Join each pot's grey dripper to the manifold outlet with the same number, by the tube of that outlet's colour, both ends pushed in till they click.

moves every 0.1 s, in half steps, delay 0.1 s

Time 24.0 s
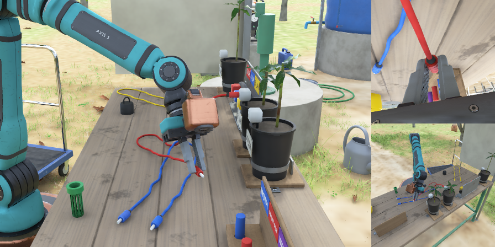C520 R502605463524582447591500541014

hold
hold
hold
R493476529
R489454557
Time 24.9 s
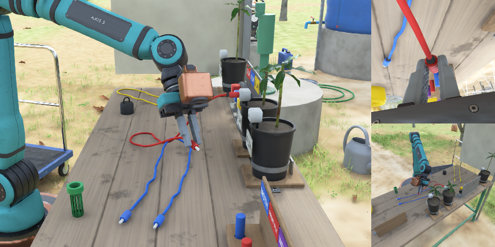C520 R500594478524582447591500542014

R489420651501478499500
R494424655501468499500
R500430660501460499500
R505438663499452499500
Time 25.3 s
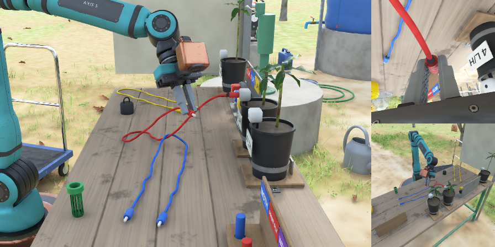C520 R498581501530581450586500552014

R513446666499448499500
R517454668500446497500
R521464672501444499500
R526472673501444499500
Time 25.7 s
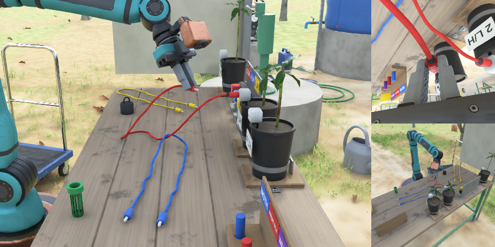C520 R500573527543581459569501573014

R530484674501444499500
R532496675500444497500
R533508674500444497500
R533520674500446497500
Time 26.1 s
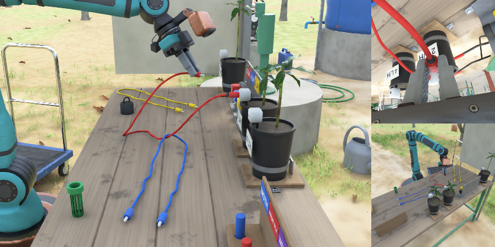C520 R505571554553580473545501589014

R533534671503446497500
R533544668503448497500
R531556664503452497500
R529564660501460499500
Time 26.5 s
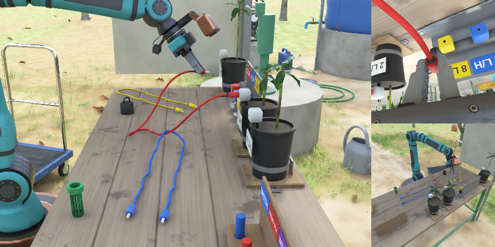C520 R510576580560579489518501598014

R530574655501470499500
R533580650501480499500
R538586644
R548588633
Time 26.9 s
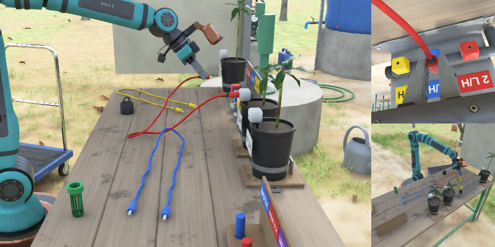C520 R515587604561579498502501600014

R558580610
R560566583
R545542548
R527520524
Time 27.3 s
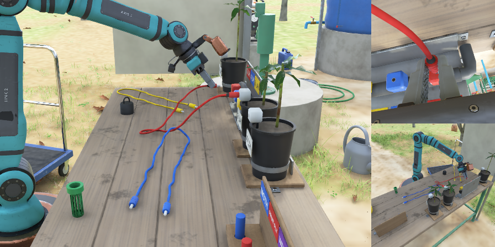C520 R524600621561579499501501600014

hold
hold
R499498499
hold
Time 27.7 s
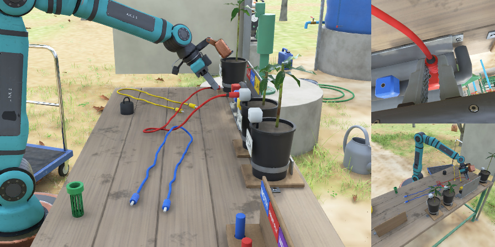C520 R526602623562579499501500600014

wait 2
R498498496
R497498495
hold
R498496496
hold
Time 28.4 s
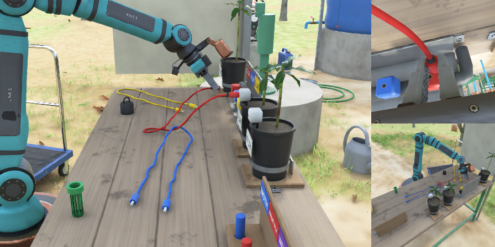C520 R526602622562579499501500600014

hold
R509498487501498501500
R520498478
R528498474
R530498478
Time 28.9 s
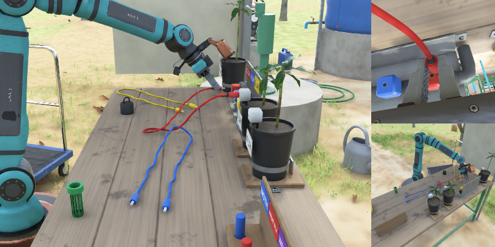C520 R528602620561579500500500600014

R526498489
R525498496
R524498497499500499500
R523498499
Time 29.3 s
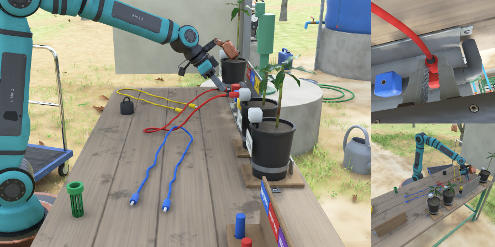C520 R532602619561579500500500600014

R515498498
hold
hold
hold
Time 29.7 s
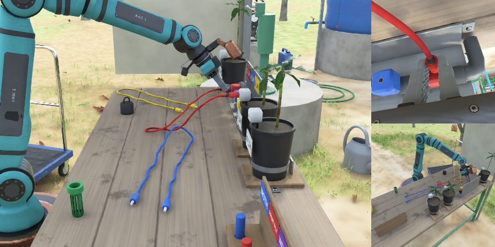C520 R534602618561579499500500600014

R514498499501500496500
R523500499
R528502498501500493500
R533504499
R530504500501498490500
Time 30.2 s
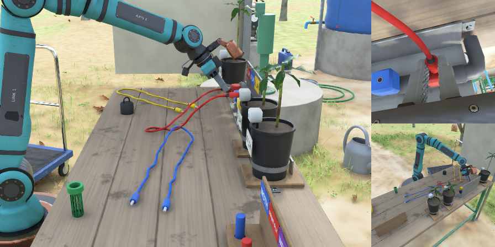C520 R535602618561579500500500600014

hold
hold
R521502500501500493500
R511500499501500496500
R501498499500500500500
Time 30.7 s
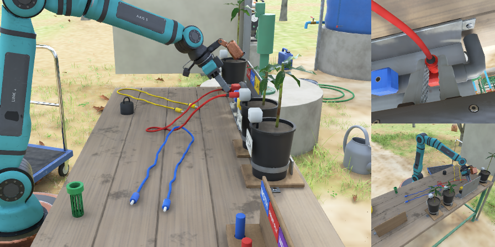C520 R536602618562579500500500600014

R496496499
R493496499501500501500
hold
hold
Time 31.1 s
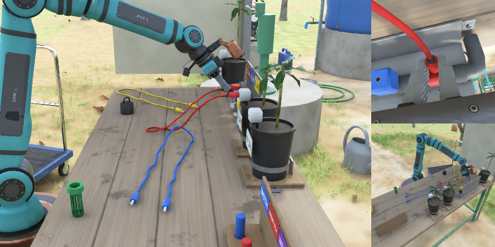C520 R536602618561579500500500600014

R494496498
hold
hold
R497496497499500501522
R500496497500500500500
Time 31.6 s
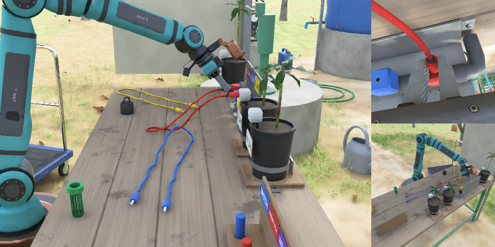C520 R536602618561579501500499600014

hold
R501498499
hold
hold
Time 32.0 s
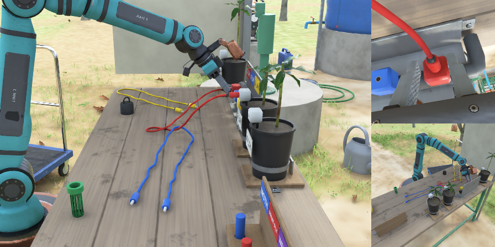C520 R536602618561579501500500600036

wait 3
R473476495500500500509
R447456485
R419440452500506500500
R407440415500514500500
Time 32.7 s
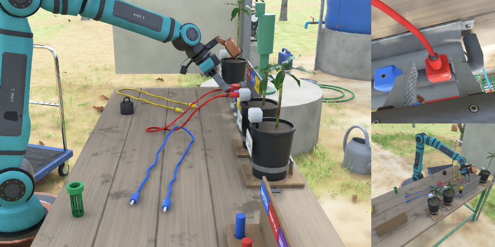C520 R532599617561579501500500600045

R408454378501524501500
R412464358501534501500
R417474343500546503500
R420478338500556503500
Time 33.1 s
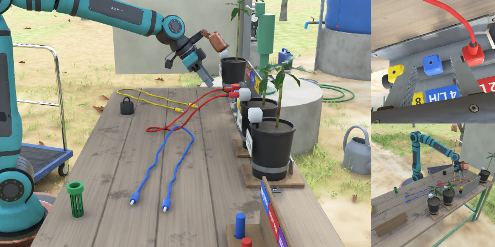C520 R518592600561579494512499599045

R422482335499564504500
R422486335497568503500
R422488332497570503500
R422492332499570501500
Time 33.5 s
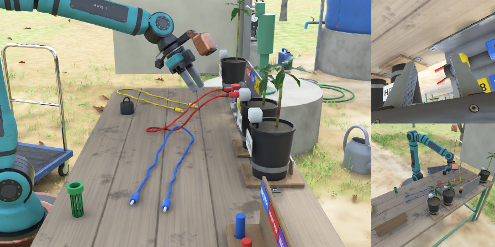C520 R506589574554580475544499590045

R423494330499570501500
R425498332500570503500
R429500330500570503500
R435504330500570503500
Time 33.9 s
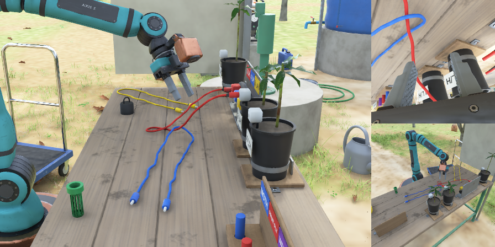C520 R494589548541581458573499568045

R442508328500572503500
R450512327499572504500
R459516327499570504500
R469518328499568501500
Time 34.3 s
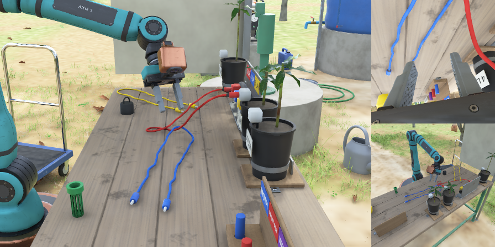C520 R486590522521582447593499536045

R478520326499564501500
R487524328499558501500
R495528327499548501500
R503532328499536501500
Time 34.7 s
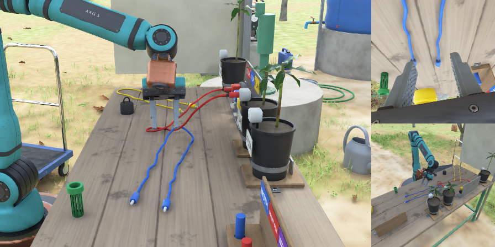C520 R483594496502583444600500504045

R507538330499524501500
R512544336499514501500
R511550355497508500500
R507552381
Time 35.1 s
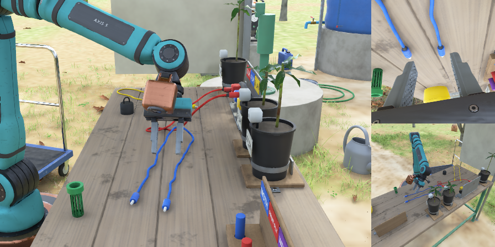C520 R484600470494583444600501490045

R505540422
R503522457
hold
hold
